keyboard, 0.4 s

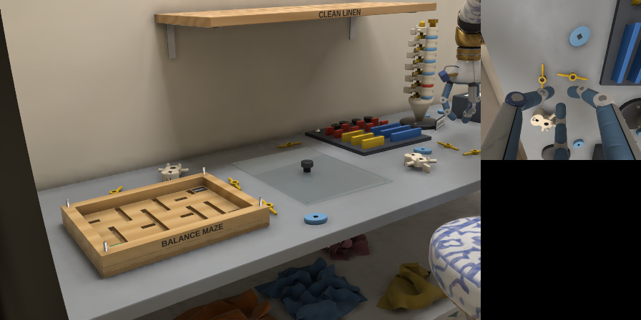R 576 338 1335, -1 100 0, -2 0 100, 25, tips 0 -21 147, 18 10 146, -18 10 147. Base. Camera 433, -1 32 95, 100 3 0

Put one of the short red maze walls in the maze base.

> x1 B 31 2 0.3
